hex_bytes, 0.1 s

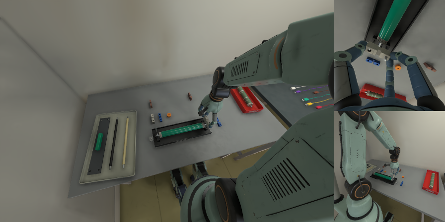R 207 509 314, -1 100 0, -23 -1 97, 37, tips 0 -62 148, 7 5 147, -7 6 147. Base. Head -14 56. Camera 591, 0 83 56, 100 0 0

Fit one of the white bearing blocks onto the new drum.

800802866800800800D8E800800800800800800800800800800800800800800
